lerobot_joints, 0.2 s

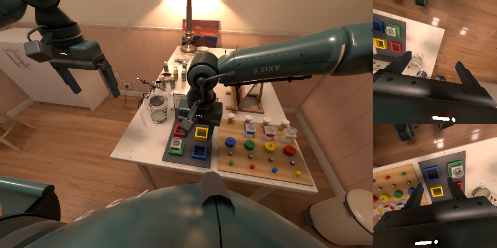R joints 108 11 -106 103 -76 75 -92, 379 20 147, 1 0 -100, 1 100 0, 60. L joints 112 68 -90 112 106 -106 46, 390 314 271, 0 0 -100, 0 100 0, 110. Torso joints 296. Base. Camera 107 13 492, 66 11 -74, 16 -99 0
{"right_j1.pos": 107.5, "right_j2.pos": 11.0, "right_j3.pos": -105.6, "right_j4.pos": 102.9, "right_j5.pos": -76.0, "right_j6.pos": 74.8, "right_j7.pos": -91.6, "right_grip.pos": 55, "left_j1.pos": 111.7, "left_j2.pos": 67.6, "left_j3.pos": -89.6, "left_j4.pos": 111.5, "left_j5.pos": 105.7, "left_j6.pos": -105.8, "left_j7.pos": 46.2, "left_grip.pos": 100, "t1.pos": 295.7, "forward.pos": 0.0, "left.pos": 0.0, "turn_left.pos": 0.0}

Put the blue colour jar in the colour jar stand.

{"right_j1.pos": 107.5, "right_j2.pos": 19.9, "right_j3.pos": -107.5, "right_j4.pos": 106.1, "right_j5.pos": -77.3, "right_j6.pos": 75.1, "right_j7.pos": -97.3, "right_grip.pos": 55, "left_j1.pos": 111.7, "left_j2.pos": 67.6, "left_j3.pos": -89.6, "left_j4.pos": 111.5, "left_j5.pos": 105.7, "left_j6.pos": -105.8, "left_j7.pos": 46.2, "left_grip.pos": 100, "t1.pos": 295.6, "forward.pos": 0.0, "left.pos": -0.1, "turn_left.pos": 0.0}
